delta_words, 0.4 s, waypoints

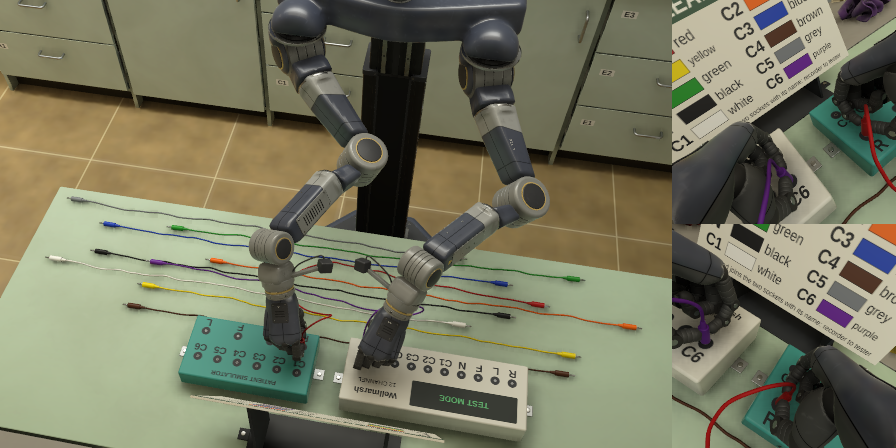R -59 1366 727, 24 97 6, -7 8 -99, 0, tips 18 35 106, 18 58 107, 7 43 68, -10 40 60, -21 40 54. L 64 1351 694, -23 97 8, 38 2 92, 0, tips 17 -35 106, 19 -57 108, 7 -44 67, -10 -40 60, -21 -39 55. Base. Camera 1427, 1 80 61, 100 -1 0

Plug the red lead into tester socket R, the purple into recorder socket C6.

R left 1 down 13 away 2 tipaway 1 close 1t502517491i504482489m500500496r500501497l500501497 L right 2 down 13 away 1 tipaway 0 close 1t502480488i504519487m500500497r500499497l500499498 B500500500
